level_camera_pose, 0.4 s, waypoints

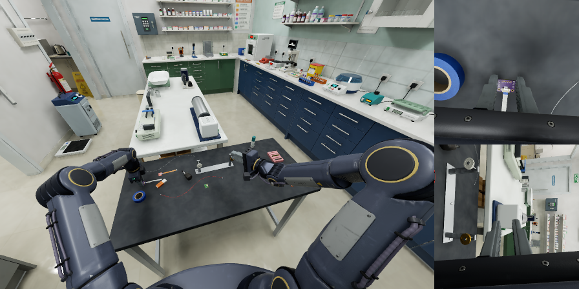R 83 481 497, -64 26 72, -18 -97 19, 16. L -438 708 505, 0 100 0, -29 0 96, 25. Base. Camera 1540, 0 64 77, 100 0 0
R521620374436526572482403519016 L390677376500600500471500596025 B500500500

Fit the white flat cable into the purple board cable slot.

L391677376500600500471500596000
